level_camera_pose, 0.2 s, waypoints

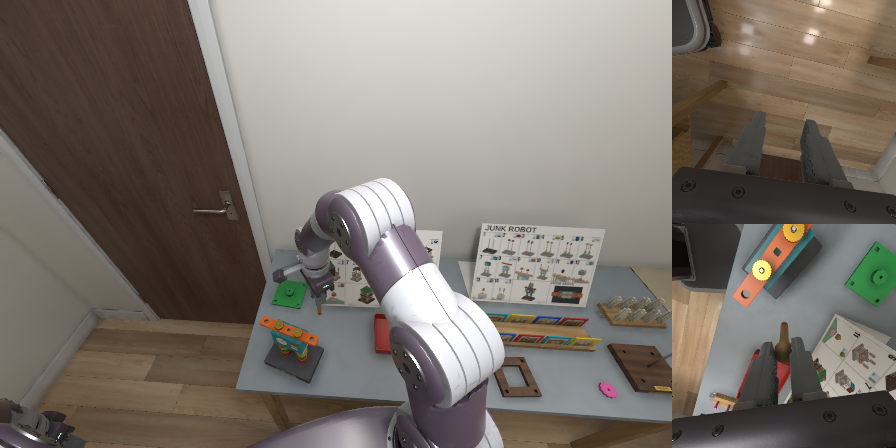R -46 666 425, 1 100 -1, -51 1 86, 18. L -639 860 134, 1 100 0, -100 1 3, 38. Base. Head -17 43. Camera 1739, 0 68 73, 100 0 0
R488667356501600499449501586018 L340715284501600500400501503038 B500500500 E500500

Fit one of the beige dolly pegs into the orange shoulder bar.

R474665355500600499458501591010
